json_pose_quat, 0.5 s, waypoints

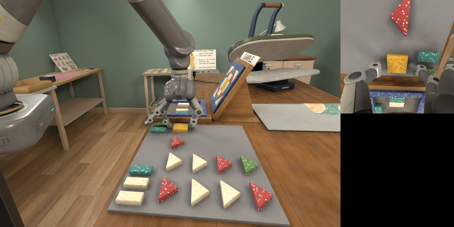R 594 36 33, 0 0 -100, -91 42 0, 60, tips 0 -42 176, 30 124 157, 0 41 178, -30 124 157. Base. Camera 365 -609 340, 26 89 -36, 95 -30 -4
{"arm": {"position": [0.594, 0.036, 0.033], "rotation": [0.002, 0.539, -0.842, -0.001], "gripper": 0.060, "thumb": [0.000, -0.042, 0.176], "index": [0.030, 0.124, 0.157], "middle": [0.000, 0.041, 0.178], "ring": [-0.030, 0.124, 0.157]}, "base": [0.000, 0.000, 0.000]}

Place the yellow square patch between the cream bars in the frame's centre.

{"arm": {"position": [0.594, 0.035, 0.031], "rotation": [0.001, 0.538, -0.843, 0.000], "gripper": 0.053, "thumb": [0.000, -0.037, 0.176], "index": [0.030, 0.124, 0.158], "middle": [0.000, 0.036, 0.178], "ring": [-0.030, 0.125, 0.157]}}
